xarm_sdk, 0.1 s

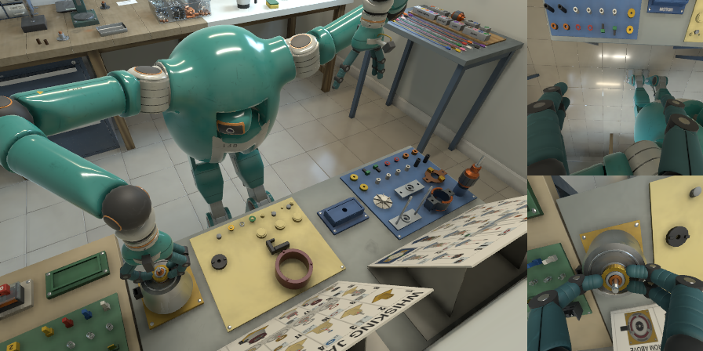R 486 -347 86, 0 0 -100, 16 99 0, 28, tips 0 -24 129, 12 21 130, -12 21 130. L 258 314 274, 0 0 -100, 0 -100 0, 126, tips 0 75 145, 12 -74 147, -12 -74 147. Base. Camera 849 -295 709, -61 32 -72, 46 89 1
right.set_servo_cartesian([485.6, -347.2, 86.1, -179.9, -0.2, 171.0])
right.set_gripper_position(187)
right.move_thumb(0.0, -23.6, 128.6)
right.move_index(11.5, 21.1, 130.1)
right.move_middle(-11.5, 21.4, 130.4)
left.set_servo_cartesian([258.3, 314.0, 274.4, -180.0, 0.2, 0.1])
left.set_gripper_position(850)
left.move_thumb(0.0, 75.1, 145.4)
left.move_index(11.5, -74.0, 146.6)
left.move_middle(-11.5, -74.0, 146.6)
base.move(0.0, 0.0, 0.0)

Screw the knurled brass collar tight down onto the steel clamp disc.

right.set_servo_cartesian([486.0, -348.5, 84.0, -179.4, -0.3, 144.5])
right.set_gripper_position(90)
right.move_thumb(0.0, -15.8, 125.4)
right.move_index(11.5, 13.5, 127.0)
right.move_middle(-11.5, 12.7, 127.2)
left.set_servo_cartesian([258.6, 313.8, 274.3, -180.0, 0.3, 0.1])
